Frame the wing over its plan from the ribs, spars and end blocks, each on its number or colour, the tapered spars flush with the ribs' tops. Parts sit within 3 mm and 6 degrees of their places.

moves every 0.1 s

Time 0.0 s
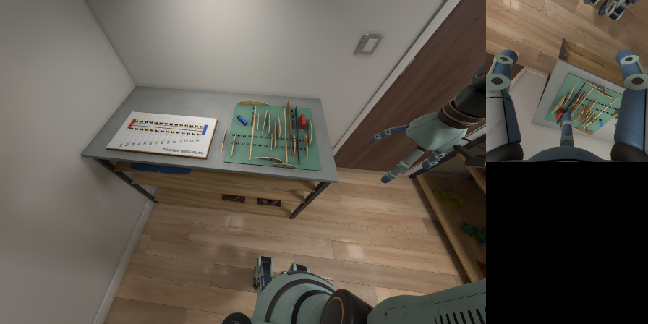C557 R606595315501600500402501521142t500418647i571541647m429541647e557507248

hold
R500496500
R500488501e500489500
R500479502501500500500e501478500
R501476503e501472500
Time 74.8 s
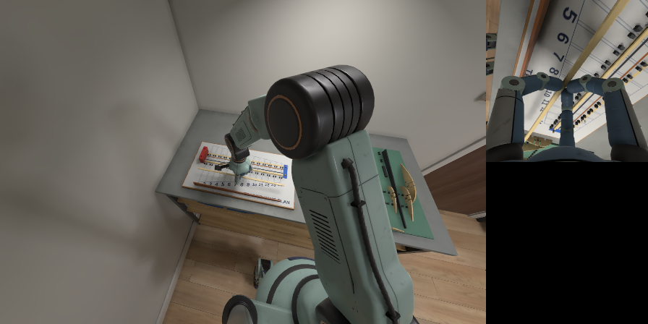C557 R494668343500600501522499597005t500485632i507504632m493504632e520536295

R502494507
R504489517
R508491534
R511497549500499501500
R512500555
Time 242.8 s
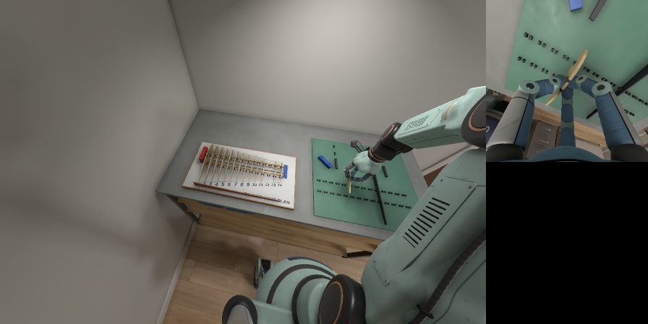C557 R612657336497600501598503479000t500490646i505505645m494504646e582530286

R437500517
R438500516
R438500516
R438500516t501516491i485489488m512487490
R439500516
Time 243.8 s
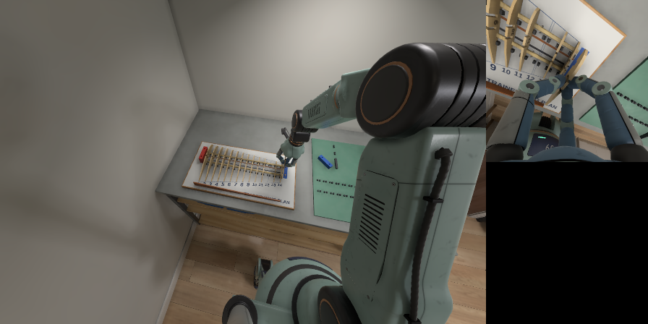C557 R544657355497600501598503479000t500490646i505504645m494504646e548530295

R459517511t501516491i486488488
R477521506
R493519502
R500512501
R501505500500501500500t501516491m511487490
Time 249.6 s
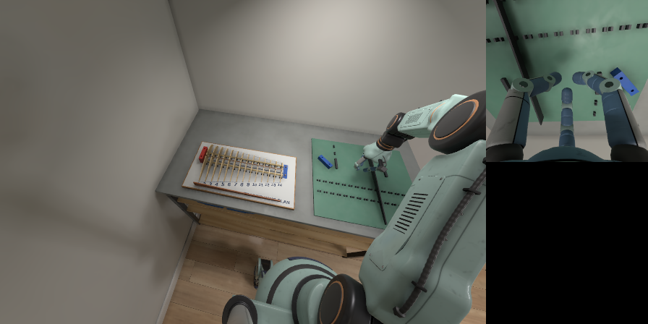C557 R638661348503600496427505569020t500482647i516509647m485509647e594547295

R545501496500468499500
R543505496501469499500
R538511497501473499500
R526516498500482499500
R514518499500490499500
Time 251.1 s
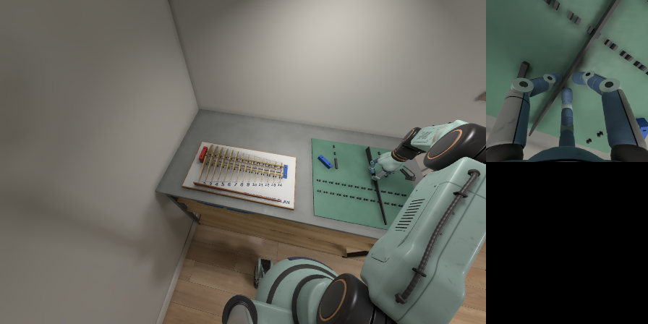C557 R660675346505600499402505521020t500482647i516509647m485509647e607564295

R500506500
R500502500
Rt500506500i496498500m505497500
hold
Rt500506500i496497500m505497500
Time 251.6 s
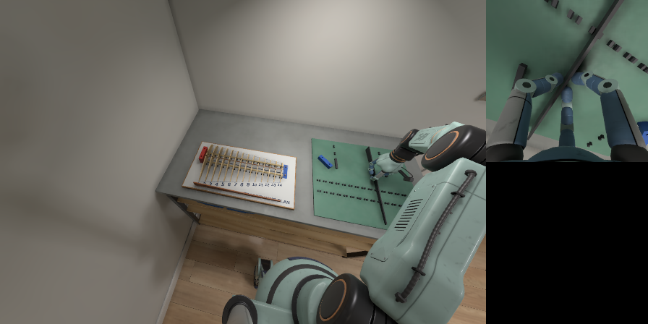C557 R661677346505600499402505521013t500486647i513508647m488507647e607565296

Rt500506500i496497500m505497500
Rt500504500i496497500m505497500
Rt500501499i497499500m505497499
Rt500502498i498499499
Rt500510495i493495495m508494495
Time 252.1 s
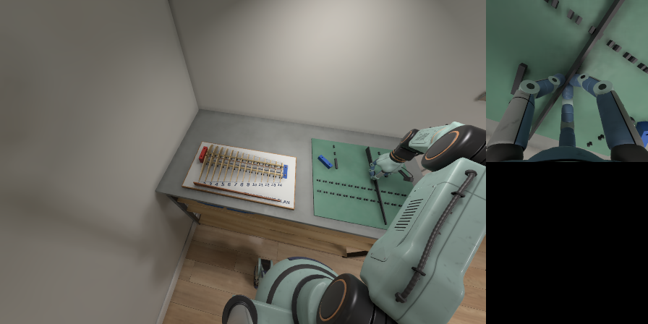C557 R660677346505600499402505521005t500488647i509506647m493506647e607565296

Rt500516493i487491491m513491491
Rt500519490i483489488m517488487
Ri485489489
Rm515487488
Rt500517491i486488490
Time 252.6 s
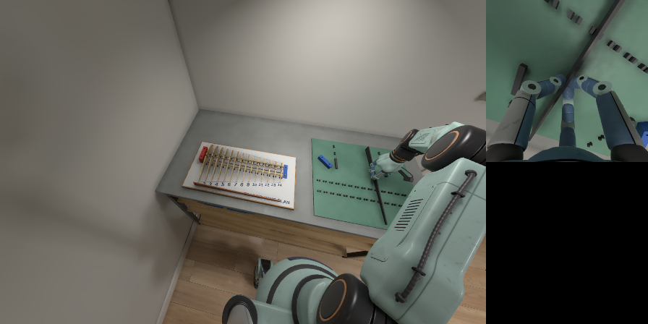C557 R661677346505600499402505521001t500491647i506505645m495505646e607565296

hold
hold
R500493500
R500486500t500517490i487488490m514486488
R499483500
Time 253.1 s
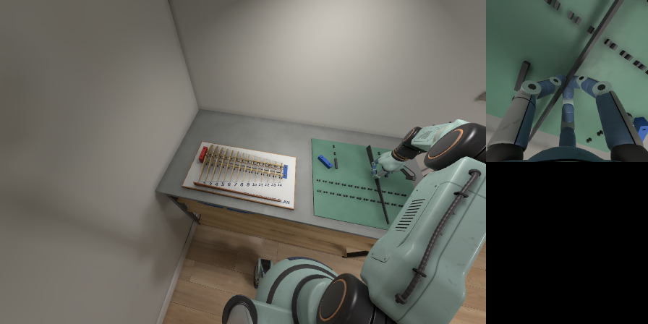C557 R660673346505600499402505521000t500491647i506505645m495505646e607563295

R500486500
R500492500
R501496500
R500498500
Ri488487490m513485488
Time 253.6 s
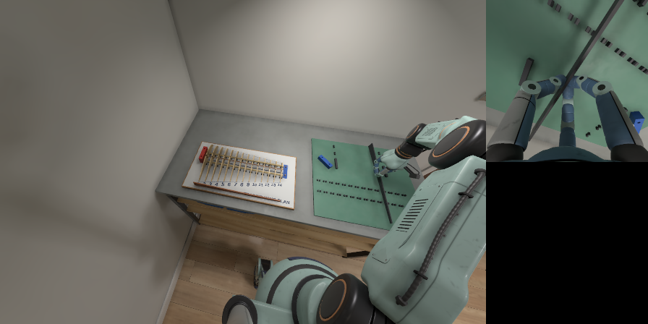C557 R660670346505600499402505521000t500491647i506505645m495505646e606560294

hold
hold
R498489500501499500500
R493479501501498500500
R476475503500494500500
R458478506499490500500t500518490i489487491m512485489
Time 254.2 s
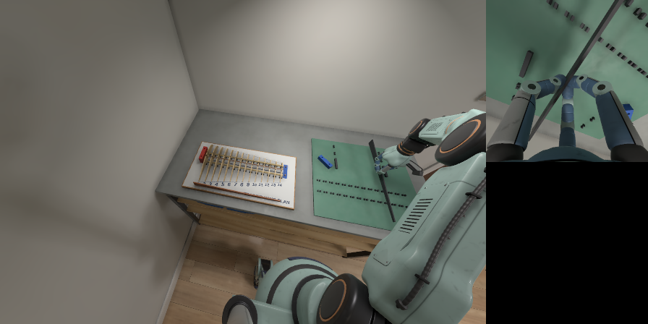C557 R656663347505600500402505517000t500490647i506505645m495505646e602553293

R445486507499486500500
R439495507500484500500
R437499508500483500500
R436500508499483501500
R435500507499484501500
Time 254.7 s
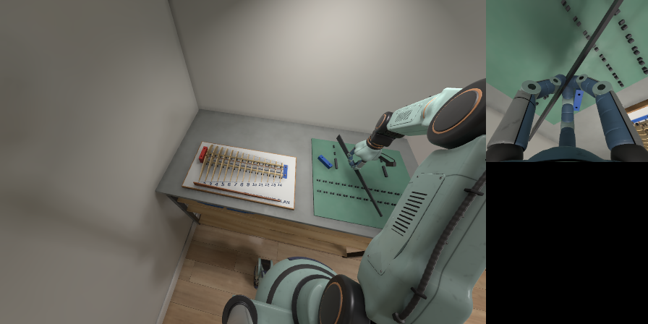C557 R623659351506600501401506487000t500490647i507505645m495505646e585540295

R435500507500484501500
R435500507500483501500
R436500506500483500500t500519489i490487491m511485489
R437500506500483500500
R436500506500483501500
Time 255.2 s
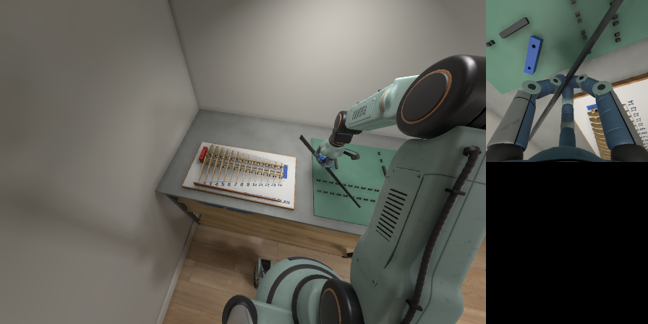C557 R588659355506600502410506457000t500490647i507505645m495505646e567534296

R435500505499483501500
R435500506500483501500i491487492m510484490
R435500506500483501500
R435500505500483501500
R436500505500483501500
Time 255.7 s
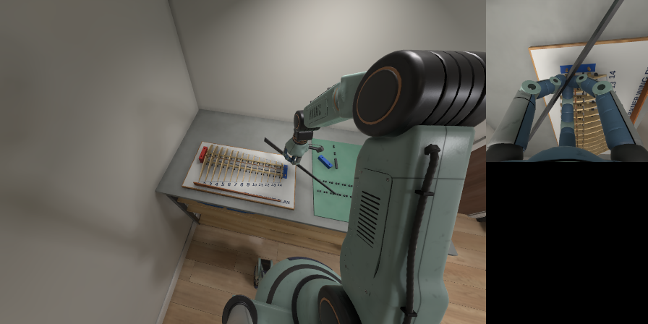C557 R552659359505600503429506430000t500490647i507504645m495504646e549533298

R436500505500483500500
R435500505500483500500
R435500504500483501500
R437500504500483501500
R437500504500483501500i492487493m509484491
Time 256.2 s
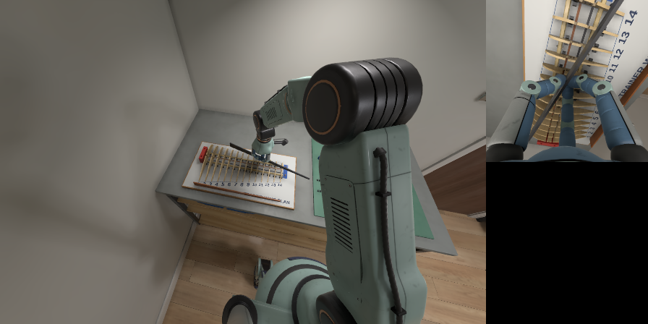C557 R516659362504600505455506411000t500490647i507504645m495504646e532536299

R440501504500484501500
R446503504500485501500
R462506503500490500500
R480508501500495500500
R491506501500497501500
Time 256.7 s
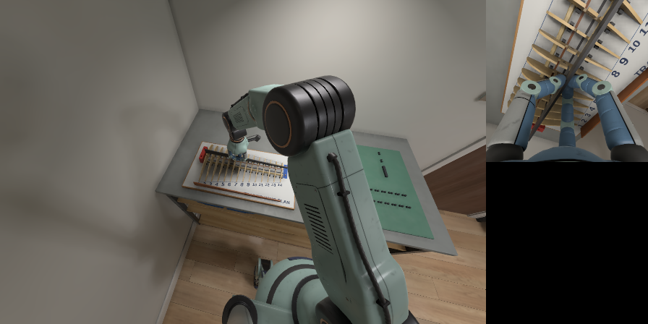C557 R493661364503600505476505403000t500490647i507504645m495504646e520543301

R497503501
hold
hold
hold
R500501500
R500503499
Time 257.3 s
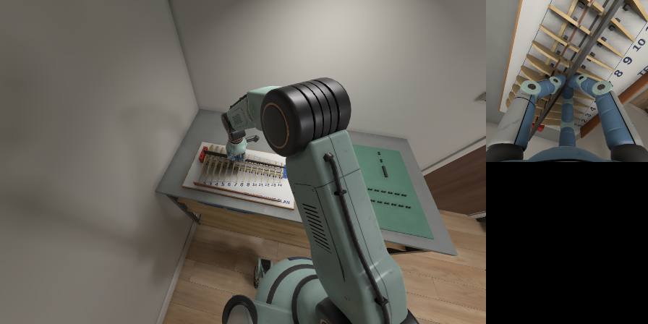C557 R491662364502600505477505403000t500490647i507504645m495504646e519544301

R500504499
R500505500
R500506500t500520488i493486493
R500506500
R499506501
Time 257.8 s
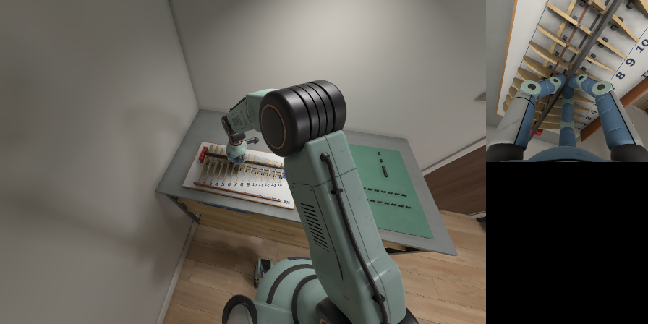C557 R491665364502600505477505403000t500490647i507504646m495504646e519545302

R498506501
R498505500
R499504500
hold
hold
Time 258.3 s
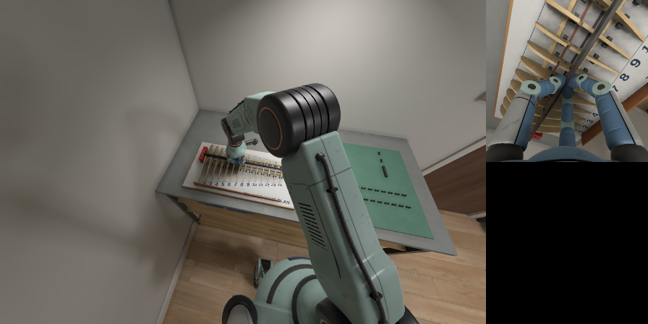C557 R491668364502600505477505403000t500490647i507504646m495504646e518547303

R500500500
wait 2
Rt500511495i496494497m505493496
Rt500501500i499500500m501500500
Rt500498500i502501500m498501500
Rt500496500i504502500m496502500
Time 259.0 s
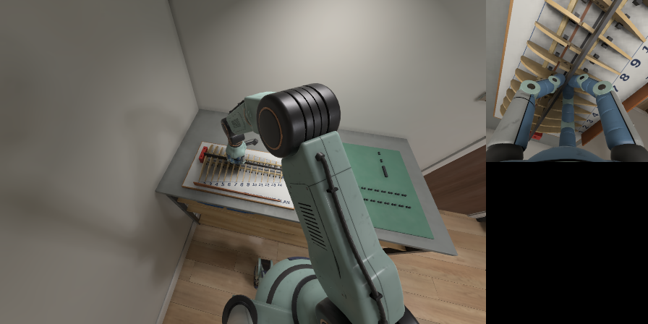C557 R491668364502600505477505403005t500488648i508506646m493506647e518547303

Rt500496499m496501499
hold
Rm497501500
Rt500500499i501500500
Ri501500500m498501500
Rt500501500
Rm499500500
Ri501500501
